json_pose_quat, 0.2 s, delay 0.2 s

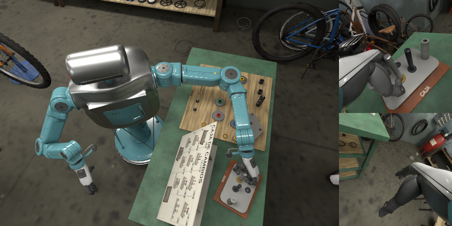R 425 -226 17, -10 0 -100, 100 0 -10, 96, tips 15 -12 123, 21 106 124, 4 106 125. L 623 457 58, 13 -32 -94, -88 -48 4, 18, tips 17 -24 107, 17 -70 108, 7 -43 73. Base. Camera 741 138 1026, -49 8 -87, 26 96 -6
{"right": {"position": [0.425, -0.226, 0.017], "rotation": [0.034, -0.706, -0.706, 0.034], "gripper": 0.096, "thumb": [0.015, -0.012, 0.123], "index": [0.021, 0.106, 0.124], "middle": [0.004, 0.106, 0.125]}, "left": {"position": [0.623, 0.457, 0.058], "rotation": [0.104, 0.848, -0.501, 0.140], "gripper": 0.018, "thumb": [0.017, -0.024, 0.107], "index": [0.017, -0.070, 0.108], "middle": [0.007, -0.043, 0.073]}, "base": [0.000, 0.000, 0.000]}

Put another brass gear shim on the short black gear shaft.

{"right": {"rotation": [0.034, -0.706, -0.706, 0.033]}, "left": {"position": [0.608, 0.467, 0.126], "rotation": [0.100, 0.842, -0.514, 0.132], "gripper": 0.022, "thumb": [0.017, -0.021, 0.107], "index": [0.017, -0.073, 0.108], "middle": [0.007, -0.043, 0.074]}}
